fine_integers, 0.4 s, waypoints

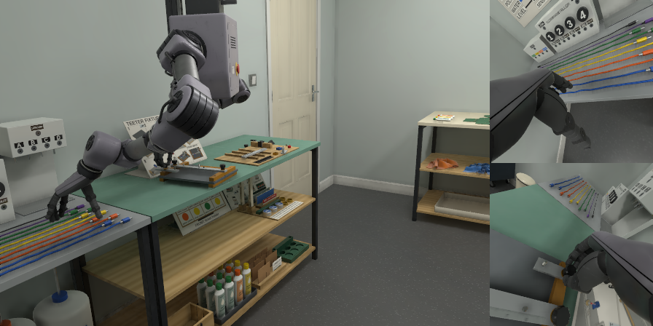R 301 -358 77, -1 -2 -100, 51 86 -2, 18, tips 14 31 124, 22 64 125, 5 64 124, -11 40 62, -27 38 57. L 321 389 133, 0 0 -100, -100 0 0, 96, tips 15 12 123, 26 -105 124, 5 -106 125, -16 -106 122, -40 -102 103. Base. Camera -267 1375 541, 11 -96 -26, -99 -10 -4
30106,-35811,7653,-8284,-30211,303,1808,1376,3077,12373,2198,6399,12506,500,6372,12441,-1135,3976,6245,-2715,3783,5661,32065,38925,13304,22201,-22207,19,9600,1503,1199,12308,2592,-10544,12443,500,-10620,12530,-1612,-10633,12168,-3973,-10203,10318,0,0,0

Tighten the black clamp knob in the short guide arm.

30312,-35471,7696,-20131,-24107,17,329,1678,4308,12027,2098,5651,12305,500,5850,12264,-1137,4028,5845,-2717,3786,5392,32044,38969,13340,22212,-22210,6,9600,1500,1195,12310,2592,-10541,12444,500,-10617,12531,-1612,-10633,12168,-3972,-10201,10319,0,-7,1
